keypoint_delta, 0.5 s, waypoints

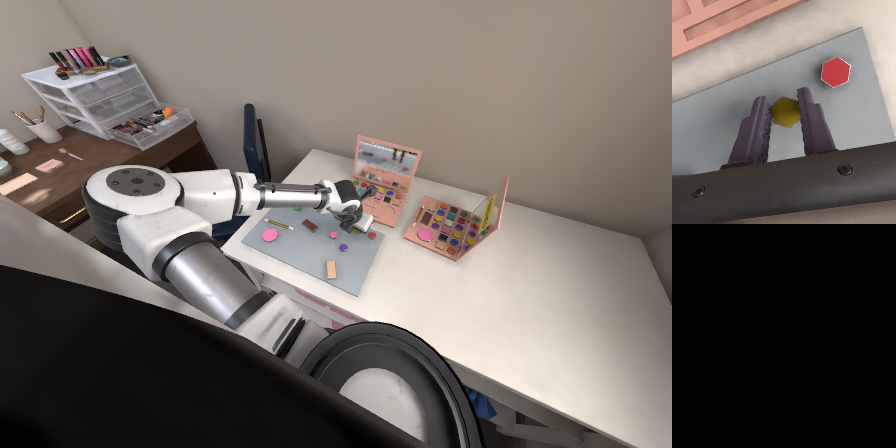R 70 578 446, 23 92 32, 82 -1 -57, 24. Base. Camera 622, 0 78 62, 100 0 0

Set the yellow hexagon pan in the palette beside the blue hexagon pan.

R519476598524501489505502481 B500500500
